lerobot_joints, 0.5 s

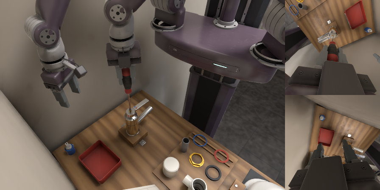R joints 12 35 17 87 0 40 58, 494 -282 299, 1 -1 -100, -94 -35 0, 56. L joints -50 30 22 79 0 48 93, 353 -155 336, 0 0 -100, 68 -73 0, 29. Torso joints 882. Base. Camera 681 169 725, -55 -44 -71, -60 80 -3
{"right_j1.pos": 11.9, "right_j2.pos": 35.3, "right_j3.pos": 16.6, "right_j4.pos": 87.3, "right_j5.pos": -0.4, "right_j6.pos": 40.3, "right_j7.pos": 58.2, "right_grip.pos": 60, "left_j1.pos": -49.7, "left_j2.pos": 29.6, "left_j3.pos": 22.5, "left_j4.pos": 79.5, "left_j5.pos": -0.1, "left_j6.pos": 48.5, "left_j7.pos": 93.0, "left_grip.pos": 31, "t1.pos": 882.1, "forward.pos": 0.0, "left.pos": 0.0, "turn_left.pos": 0.0}

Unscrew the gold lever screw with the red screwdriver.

{"right_j1.pos": 11.8, "right_j2.pos": 35.5, "right_j3.pos": 16.5, "right_j4.pos": 87.1, "right_j5.pos": -0.5, "right_j6.pos": 40.4, "right_j7.pos": 58.3, "right_grip.pos": 60, "left_j1.pos": -50.0, "left_j2.pos": 28.7, "left_j3.pos": 23.3, "left_j4.pos": 80.6, "left_j5.pos": -0.1, "left_j6.pos": 47.4, "left_j7.pos": 157.0, "left_grip.pos": 0, "t1.pos": 881.9, "forward.pos": -0.1, "left.pos": -0.1, "turn_left.pos": 0.0}
